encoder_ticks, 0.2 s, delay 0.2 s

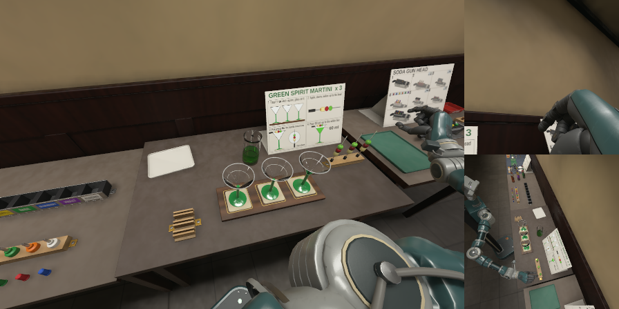R joints 95 135 -111 73 68 31 52, 127 -846 1092, 80 -48 -36, 0 -60 80, 22, tips 15 21 124, 15 72 125, 6 44 74, -10 40 66, -22 39 60. Torso joints 696. Base. Head -38 46. Camera 111 -56 1419, 55 -42 -72, -61 -79 0
3130,3585,789,2883,2821,2406,2638,22,15,21,124,15,72,125,6,44,74,-10,40,66,-22,39,60,696,0,0,2048,1618,2569

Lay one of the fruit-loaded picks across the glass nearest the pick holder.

3259,3653,726,2938,2981,2268,2662,22,15,21,124,15,72,125,6,43,74,-10,40,65,-21,39,59,696,0,0,2048,1620,2569
